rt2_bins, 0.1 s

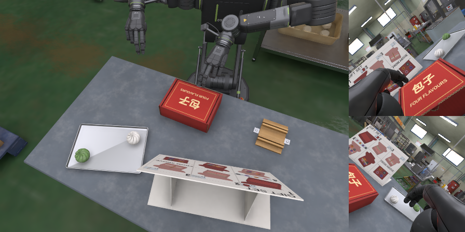R 462 -352 205, 42 6 -90, 89 14 43, 66, tips 15 6 125, 24 87 125, 6 87 125, -10 40 66, -21 39 60. L 526 -77 126, 40 -13 -91, -86 29 -42, 90, tips 14 6 124, 24 -100 125, 7 -99 125, -10 -40 66, -21 -39 60. Base. Camera 1151 -68 857, -50 -13 -85, -17 98 -5

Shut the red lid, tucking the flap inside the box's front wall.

0 128 128 128 128 128 128 80 128 128 128 128 128 128 128 128 128 128 128 128 128 128 128 129 141 140 128 128 123 16 128 128 128 128 128 128 128 128 128 128 128 128 128 128 128 128 128 128
